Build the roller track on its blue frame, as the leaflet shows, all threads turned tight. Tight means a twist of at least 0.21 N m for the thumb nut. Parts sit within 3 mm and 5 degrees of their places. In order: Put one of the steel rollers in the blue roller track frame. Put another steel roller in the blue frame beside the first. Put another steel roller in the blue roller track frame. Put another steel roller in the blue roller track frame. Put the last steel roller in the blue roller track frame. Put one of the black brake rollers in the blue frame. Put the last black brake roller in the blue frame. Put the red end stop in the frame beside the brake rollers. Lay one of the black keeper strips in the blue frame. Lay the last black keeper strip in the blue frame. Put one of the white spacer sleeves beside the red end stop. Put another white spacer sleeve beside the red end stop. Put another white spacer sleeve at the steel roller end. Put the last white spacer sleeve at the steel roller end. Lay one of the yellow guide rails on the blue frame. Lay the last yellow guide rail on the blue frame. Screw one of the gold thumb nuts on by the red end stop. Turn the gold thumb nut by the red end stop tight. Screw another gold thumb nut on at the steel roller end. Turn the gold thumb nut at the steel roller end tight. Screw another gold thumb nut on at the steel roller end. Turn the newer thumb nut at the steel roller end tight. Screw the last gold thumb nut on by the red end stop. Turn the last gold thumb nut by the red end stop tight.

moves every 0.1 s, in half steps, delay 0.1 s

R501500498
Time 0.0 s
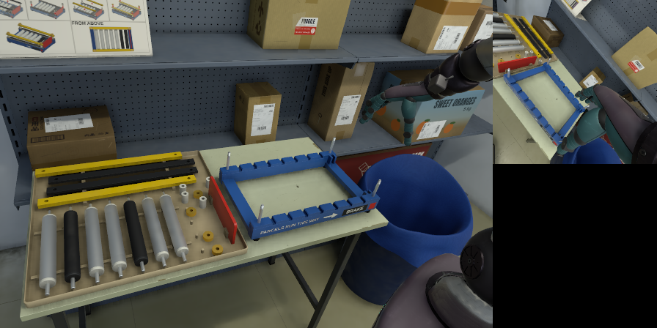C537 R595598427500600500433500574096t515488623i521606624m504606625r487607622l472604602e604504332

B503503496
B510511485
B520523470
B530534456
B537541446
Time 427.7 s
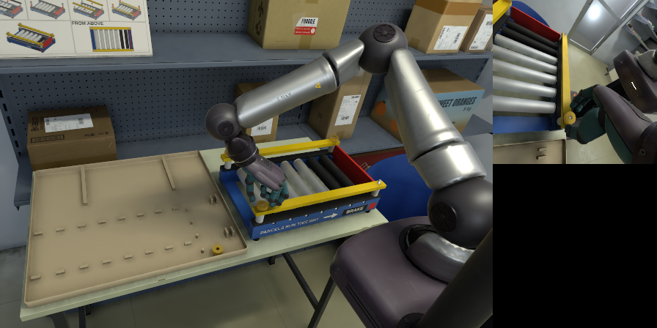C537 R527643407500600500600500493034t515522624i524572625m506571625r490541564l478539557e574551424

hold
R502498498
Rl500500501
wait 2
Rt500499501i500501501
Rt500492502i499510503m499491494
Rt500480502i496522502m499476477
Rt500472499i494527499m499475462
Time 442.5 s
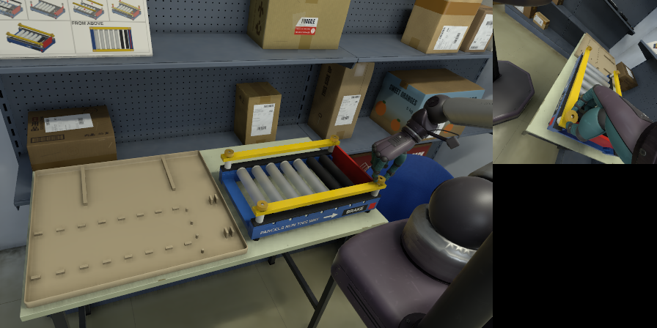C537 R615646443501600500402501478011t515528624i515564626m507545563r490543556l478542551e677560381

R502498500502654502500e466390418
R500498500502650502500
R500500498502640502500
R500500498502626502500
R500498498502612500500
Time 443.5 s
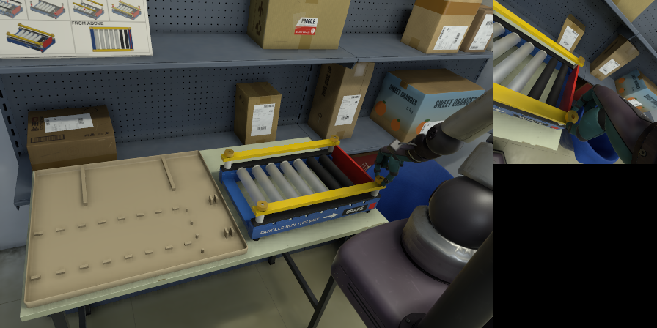C537 R615646444499600499482501598011t514528624i515564626m507545563r490543556l478542551e637516380

hold
hold
hold
hold
R500498498500498498500
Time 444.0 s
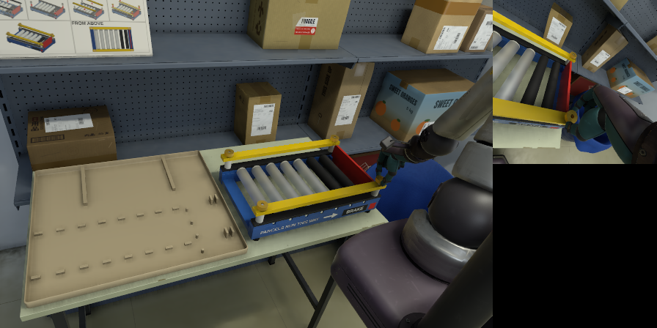C537 R615646444499600500494500600011t516528624i516563626m507545563r490543556l478542551e627513383

R498496498500496498500
R498496498500494498500
hold
R500498498500500500500
R500498498500504500500
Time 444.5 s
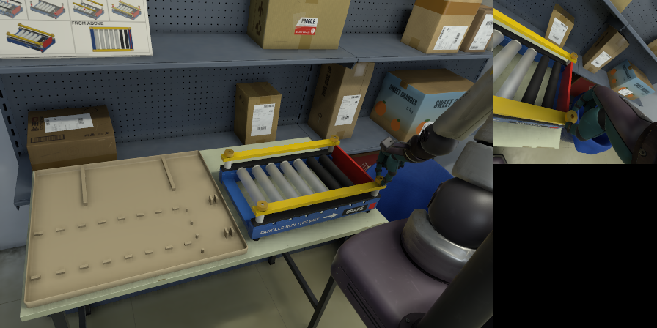C537 R615646444500600500492500600011t516528624i515564626m507545563r490543556l478542551e627513383

hold
hold
hold
hold
R498496498502498500500
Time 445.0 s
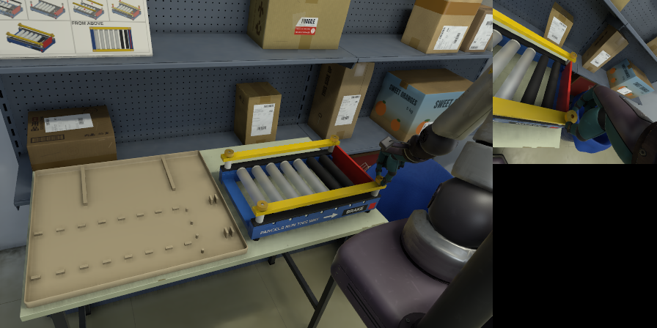C537 R615646444500600500494500600011t516528624i515564626m507545563r490543556l478542551e626513384

R497496495502496500500
R497496495502494500500
hold
R500498498500502500500
hold
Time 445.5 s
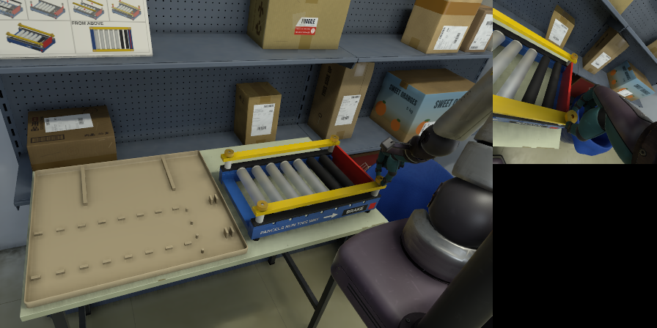C537 R615646443500600501491499600011t515528624i515564626m507545563r490543556l478542551e627513383

R500496498500504500500
hold
Rt501515496
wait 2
R498498498
R496498497498498502500
R496496497498494502500
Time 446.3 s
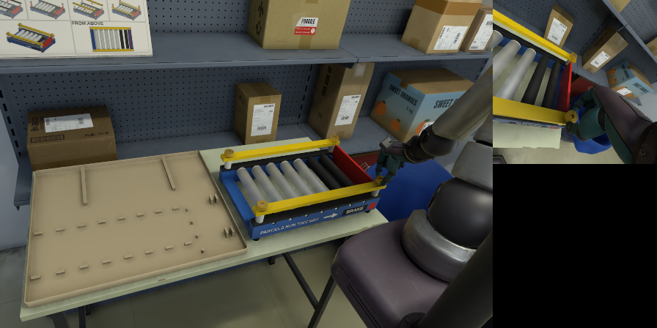C537 R615646443500600501493499600011t515528624i515564626m507545563r490543556l478542551e626513384

R498496498500496502500
R501496496500502500500
hold
R499496496500504500500
hold
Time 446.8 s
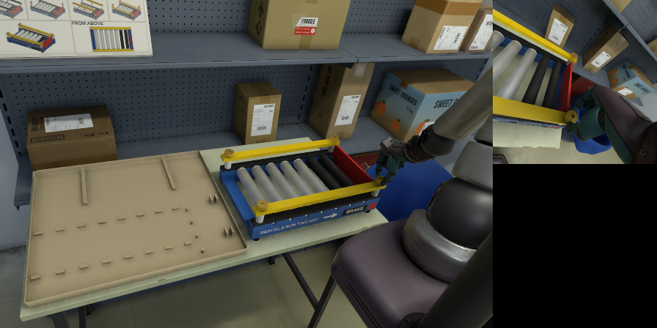C537 R615646443500600500493500600011t515529624i515564626m507545563r490543556l478542551e627513383

hold
hold
R500498498
hold
hold
hold
R500498498
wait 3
Rt502510497i502489497
Rt500503499i500497499
R498496498t500499500i500501500
Rt500497500i500503500
Rt500495500i500506500m500500501
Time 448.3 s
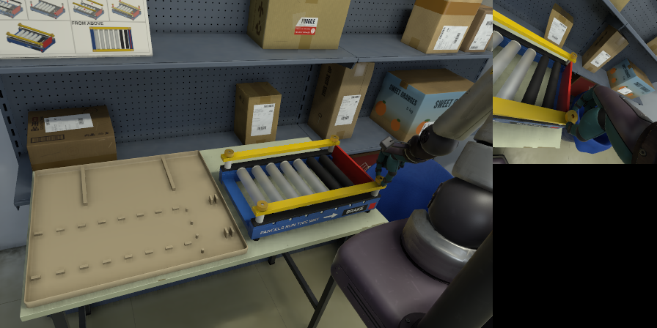C537 R615646443499600500494500600013t514527624i515566626m507545563r490543556l478542551e627513383

Rt500491500i500509499m500499505r500499502l500499501
Rt501494500i500506499m500498507r500498506l501498505
Ri500503500m500498508r500498504l500498504
Rm500500506r500498506l501499506
R500498498i500499500m499501504r500499505
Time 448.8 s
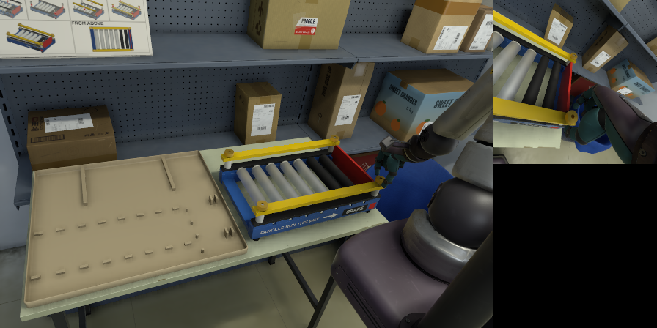C537 R615645443499600500494500600024t515520624i515574625m507543571r490541560l478540555e626512383

R500496498t500501500i500499500r500499505l501500504
R500486498m500500502r500500502l500500502
R500476498m500500501r500500501
R502470498l500500501
R502468498
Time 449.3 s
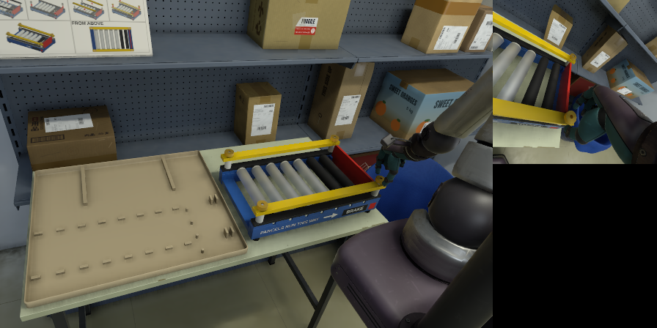C537 R615643443499600500494500600023t515521624i515574626m506543574r490540565l479539559e626512381

hold
hold
hold
hold
R500498498
hold
